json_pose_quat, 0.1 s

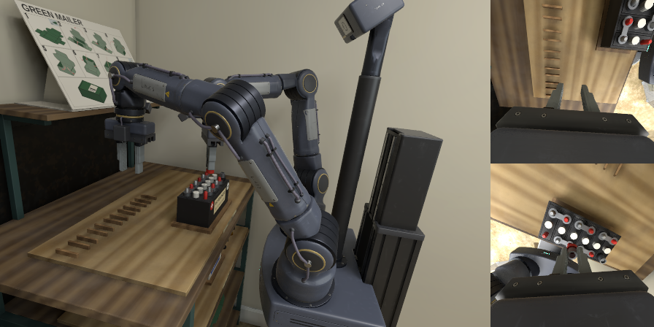R 376 -11 188, 0 -1 -100, 48 -88 0, 17. L 535 160 205, 0 -1 -100, -100 1 0, 34. Base. Camera 131 786 449, 16 -94 -29, -98 -20 10
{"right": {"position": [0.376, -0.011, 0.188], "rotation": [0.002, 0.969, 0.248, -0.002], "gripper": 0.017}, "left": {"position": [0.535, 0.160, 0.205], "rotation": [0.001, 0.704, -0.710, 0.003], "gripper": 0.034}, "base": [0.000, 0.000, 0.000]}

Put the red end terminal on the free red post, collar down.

{"right": {"position": [0.367, 0.045, 0.178], "rotation": [-0.001, 0.969, 0.249, 0.000], "gripper": 0.009}}
